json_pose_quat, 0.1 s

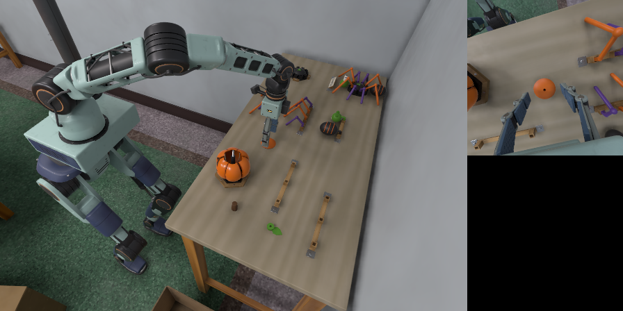R 543 344 845, 1 0 -100, 0 100 0, 76. Base. Camera 720 -367 1569, -27 59 -76, 90 43 1
{"arm": {"position": [0.543, 0.344, 0.845], "rotation": [0.004, -0.002, 1.000, 0.000], "gripper": 0.076}, "base": [0.000, 0.000, 0.000]}

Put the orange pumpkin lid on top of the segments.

{"arm": {"position": [0.543, 0.343, 0.840]}}
